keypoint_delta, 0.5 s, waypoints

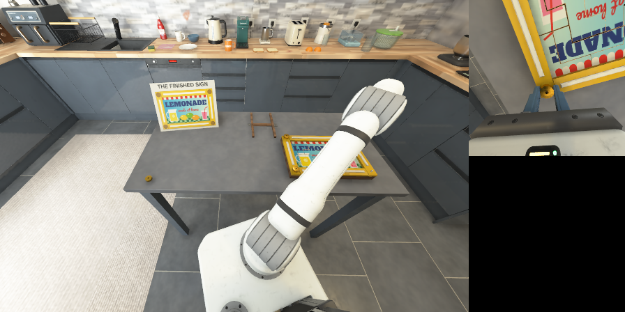R 589 541 582, 0 100 0, -97 0 23, 26. Base. Head -18 50. Camera 595, 0 77 64, 100 0 0

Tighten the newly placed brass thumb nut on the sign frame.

R500500500514500495486500505 B500500501
